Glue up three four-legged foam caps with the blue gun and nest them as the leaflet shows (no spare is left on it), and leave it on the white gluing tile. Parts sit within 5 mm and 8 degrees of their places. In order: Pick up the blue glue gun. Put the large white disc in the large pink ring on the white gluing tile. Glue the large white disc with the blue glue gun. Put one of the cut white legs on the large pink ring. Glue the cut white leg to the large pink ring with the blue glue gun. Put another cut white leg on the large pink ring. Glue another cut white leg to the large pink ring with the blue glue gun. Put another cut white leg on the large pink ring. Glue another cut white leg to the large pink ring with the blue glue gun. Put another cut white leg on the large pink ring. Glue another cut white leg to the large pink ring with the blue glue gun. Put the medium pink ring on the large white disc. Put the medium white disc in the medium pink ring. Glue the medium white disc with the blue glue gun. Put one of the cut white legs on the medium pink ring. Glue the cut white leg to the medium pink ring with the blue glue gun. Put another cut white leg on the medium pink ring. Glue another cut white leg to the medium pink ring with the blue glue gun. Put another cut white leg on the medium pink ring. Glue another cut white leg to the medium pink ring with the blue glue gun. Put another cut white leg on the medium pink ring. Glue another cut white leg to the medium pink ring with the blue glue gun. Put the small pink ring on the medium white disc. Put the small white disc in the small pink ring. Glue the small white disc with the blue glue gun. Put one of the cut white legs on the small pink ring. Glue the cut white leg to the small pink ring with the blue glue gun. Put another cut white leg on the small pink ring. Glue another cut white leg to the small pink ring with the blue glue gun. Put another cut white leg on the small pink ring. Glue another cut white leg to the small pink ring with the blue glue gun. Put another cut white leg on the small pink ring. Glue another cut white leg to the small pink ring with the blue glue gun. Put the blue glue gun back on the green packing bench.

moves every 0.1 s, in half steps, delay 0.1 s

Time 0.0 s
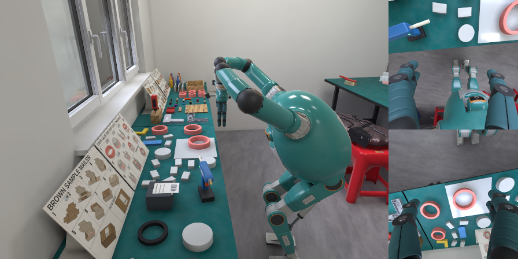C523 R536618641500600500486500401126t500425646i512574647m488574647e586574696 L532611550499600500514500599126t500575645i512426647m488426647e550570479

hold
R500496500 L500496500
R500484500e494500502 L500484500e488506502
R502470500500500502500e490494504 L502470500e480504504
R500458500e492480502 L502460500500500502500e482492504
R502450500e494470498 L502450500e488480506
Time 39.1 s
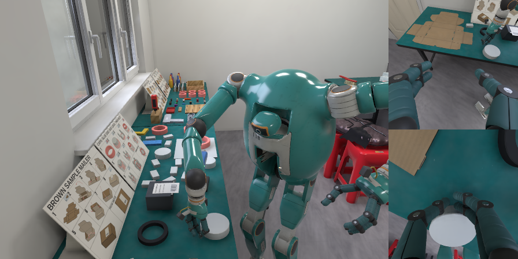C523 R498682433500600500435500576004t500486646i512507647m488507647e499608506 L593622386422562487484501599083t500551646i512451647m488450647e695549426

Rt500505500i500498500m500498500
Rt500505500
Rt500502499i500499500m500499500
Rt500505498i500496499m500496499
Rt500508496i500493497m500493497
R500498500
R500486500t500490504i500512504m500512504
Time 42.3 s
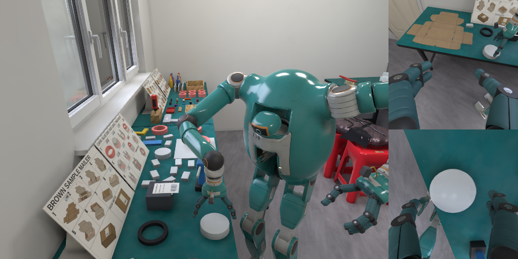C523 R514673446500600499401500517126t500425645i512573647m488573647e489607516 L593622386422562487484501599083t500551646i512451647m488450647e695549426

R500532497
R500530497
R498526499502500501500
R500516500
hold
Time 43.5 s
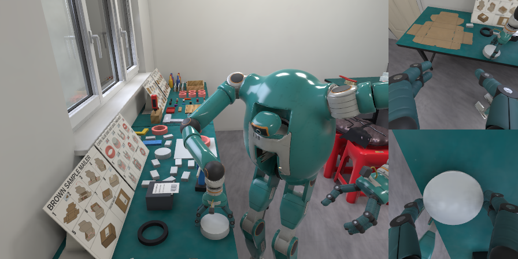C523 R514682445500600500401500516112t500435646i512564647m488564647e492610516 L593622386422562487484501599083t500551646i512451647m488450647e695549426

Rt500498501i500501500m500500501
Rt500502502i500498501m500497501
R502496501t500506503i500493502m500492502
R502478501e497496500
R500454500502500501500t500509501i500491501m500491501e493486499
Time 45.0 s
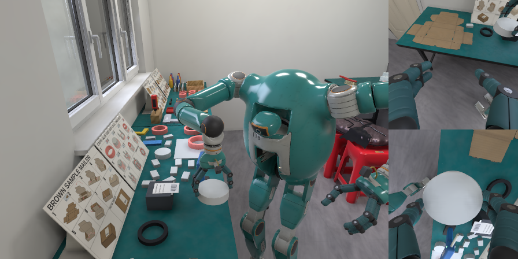C523 R512636439500600500403500474108t500436646i512560647m488561647e487585509 L593622386422562487484501599083t500551646i512451647m488450647e695549426

R498478496
hold
hold
hold
B499499497
B495497489
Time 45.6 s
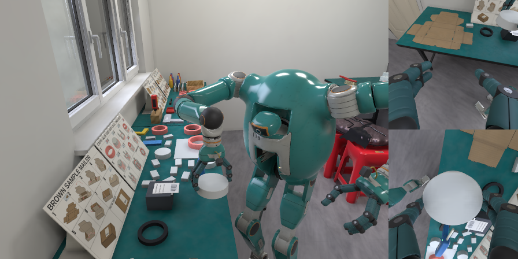C523 R512630438500600500405499469108t500436646i512560647m488561647e487581508 L593622386422562487484501599083t500551646i512451647m488450647e695549426

B489494478
B483491466
R502498504500498500500 B479489456
B474487446
R500500500500500500500 B470485438
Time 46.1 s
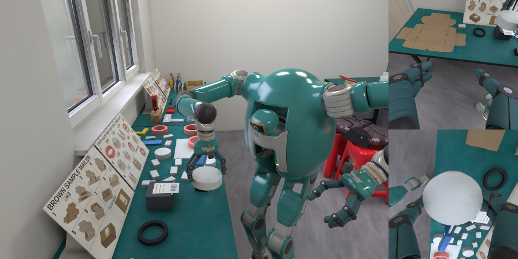C523 R507630453500600500402500478108t500436646i512560647m488561647e489581525 L582622394421562495494501600083t500551646i512451647m488450647e688549424

B467483432
B464482426
R502500501 B462482422
B461482421
B462482422
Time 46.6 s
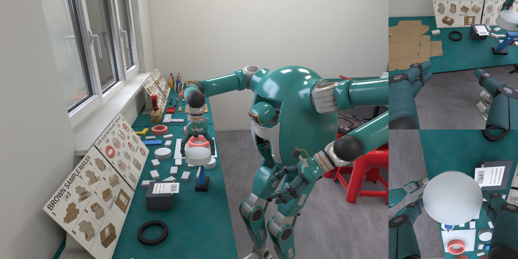C523 R500630498500600500400500504108t500436646i512560647m488561647e501582572 L557622421423562515520500598083t500551646i512451647m488450647e667549423

B463482424
B465483427
R500500500 B467484432
B471485440
B475487449
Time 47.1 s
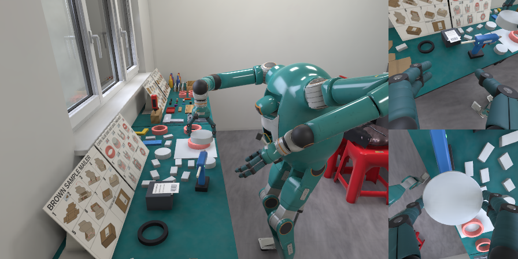C523 R506630546500600500405500531108t500436646i512560647m488561647e528582617 L540622456430562536546501589083t500551646i512451647m488450647e646549427

B480490458
B486492469
B491495481
hold
hold
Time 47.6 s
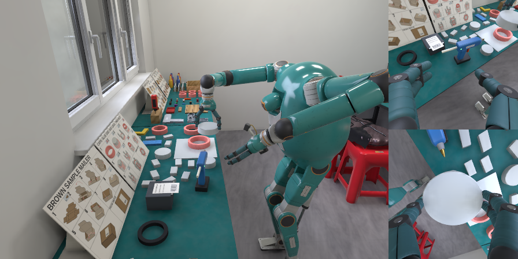C523 R515630569499600500410500544108t500436646i512560647m488561647e546582636 L536622475435562545558501582083t500551646i512451647m488450647e636549432

hold
hold
hold
hold
hold
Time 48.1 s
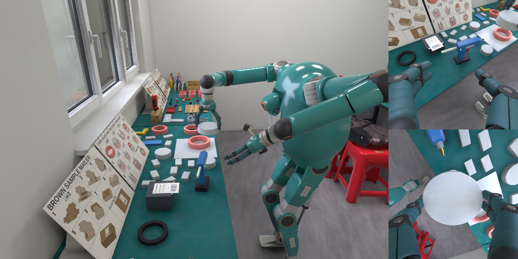C523 R514630569500600500410500544108t500436646i512560647m488561647e546582636 L536622475436562545558501582083t500551646i512451647m488450647e636549432

hold
R497518508500494500500 L510510519496506498500
R494540517500484500500 L521522542492514497500
R490562523500476498500 L529536563489522495500
R488570519500472498500 L534542575487526493500
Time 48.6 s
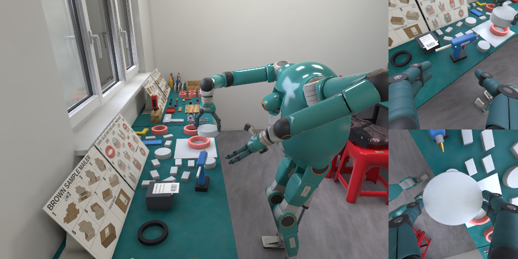C523 R514634571500600500408500539108t500436646i512560647m488561647e546584638 L538624479438564546562502579083t500551646i512451647m488450647e634548432

R487564507500474500500 L534542575487526495500
R487550495500480500500 L531538567490522497500
R489540487500484500500 L529536563492520497500
R492530483500490500500 L529536565494520499500
R494516479500496500500 L528538569494522501500
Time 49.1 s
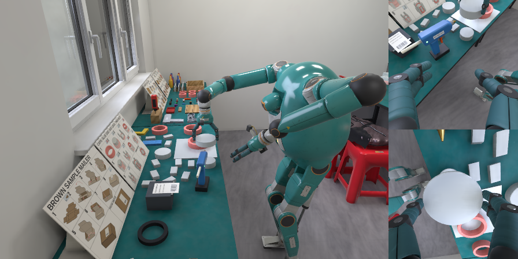C523 R511650571501600500402501518108t500436646i512560647m488561647e547590637 L547636500453571552579507561083t500551646i512451647m488450647e623551431

R494506479 L527536565494520501500
R497502486 L520526550498514500500e466542498
L514516535500508500500
R500500500 L513514527500506500500
L509512527498506502500e486530498
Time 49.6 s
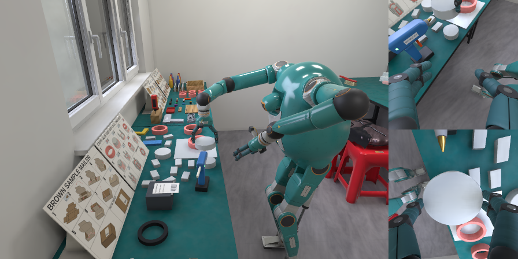C523 R510652568501600500402501517108t500436646i512560647m488561647e547591632 L553644514460572556586508550083t500551646i512451647m488450647e613561430

L509516527498508500500e495548492
L511516529500508500500e507568491
L511516527500506500500e513578493
L512512535500506502500e524606497
L515518547502508504500e537648508
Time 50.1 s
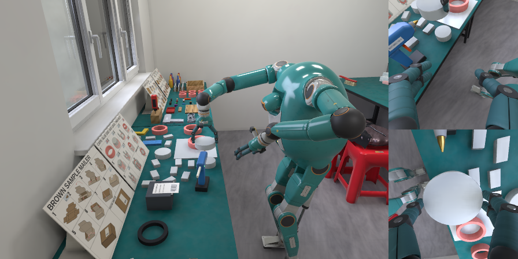C523 R509651568501600500402501518108t500436646i512560647m488561647e547591632 L556648522463573558589510544083t500551646i512451647m488450647e613575428

L516520551503510506500e547670527
L516522555503510506500e543660544
L516524571507508507500e527644559
L519530597511508511500e512632571
L510528612518502514500e513624585
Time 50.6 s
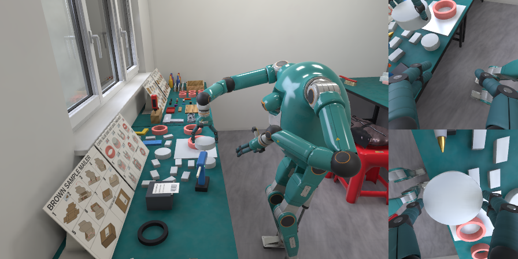C523 R510652568501600500402501518108t500436646i512560647m488561647e547591632 L560654538465568564592512537083t500551646i512451647m488450647e622615436

L494514615524494520500
L472506594530482519500
L447498564534470518500
L424492518532458517500
L407494478530448515500
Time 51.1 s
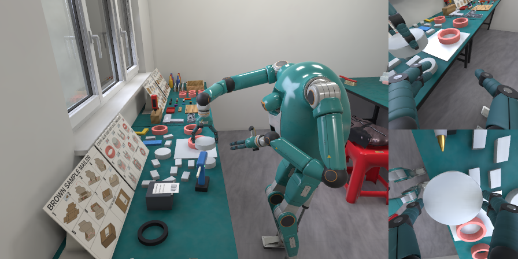C523 R510652568501600500402501518108t500436646i512560647m488561647e547591632 L553656562445544571583516554083t500551646i512451647m488450647e630643461

L405500444527446509500
L411508425521448506500
L420514412517452504500
L430520407512456503500
L440522408508460501500
